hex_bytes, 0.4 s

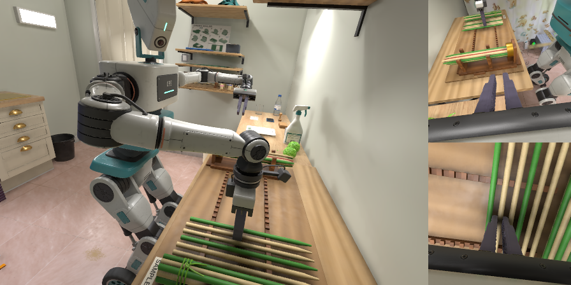R 100 430 416, 0 100 0, -21 0 -98, 11. L 166 250 1081, -18 58 -80, -97 0 22, 16. Base. Camera 467, 3 38 93, 100 -8 0

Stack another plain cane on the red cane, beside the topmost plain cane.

80D7B06CD800800800EEE800800800800800800DFF800800800
